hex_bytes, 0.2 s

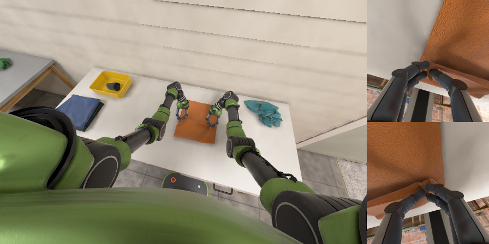R 208 803 410, -12 84 -53, 89 -14 -42, 0, tips 0 -12 145, 12 3 146, -12 4 145. L -18 803 467, -12 84 -52, 99 14 0, 0, tips 0 8 146, 12 -5 148, -12 -7 148. Base. Camera 1645, 0 88 48, 100 0 0

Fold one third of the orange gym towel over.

81F7F38067FE7ED7FCFFF80080080080080080080080080082480780580E7E3802FFF800800800800800800800800800800800800
